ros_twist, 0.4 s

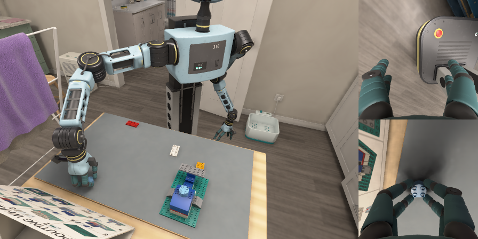R 347 -633 856, -1 0 -100, -89 45 1, 18, tips 19 -17 131, 19 18 131, -19 17 131, -19 -17 131. L 59 268 468, 0 -17 -98, 0 -98 17, 112, tips 19 66 131, 19 -66 131, -19 -66 131, -19 66 131. Base. Camera 876 -520 1499, -70 35 -62, 43 90 3

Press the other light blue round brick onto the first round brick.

right_twist: {linear: {x: 0.000, y: 0.000, z: -0.003}, angular: {x: 0.00, y: 0.00, z: 0.00}}
right_gripper: {position: 0.006}
right_thumb: {thumb_x: 0.000, thumb_y: 0.006, thumb_z: 0.000}
right_index: {index_x: 0.000, index_y: -0.010, index_z: 0.000}
right_middle: {middle_x: 0.000, middle_y: -0.009, middle_z: 0.000}
right_ring: {ring_x: 0.000, ring_y: 0.010, ring_z: 0.000}
left_twist: {linear: {x: 0.000, y: 0.000, z: 0.000}, angular: {x: 0.00, y: 0.00, z: 0.00}}
left_gripper: {position: 0.112}
left_thumb: {thumb_x: 0.000, thumb_y: 0.000, thumb_z: 0.000}
left_index: {index_x: 0.000, index_y: 0.000, index_z: 0.000}
left_middle: {middle_x: 0.000, middle_y: 0.000, middle_z: 0.000}
left_ring: {ring_x: 0.000, ring_y: 0.000, ring_z: 0.000}
cmd_vel: {linear: {x: 0.000, y: 0.000}, angular: {z: 0.000}}
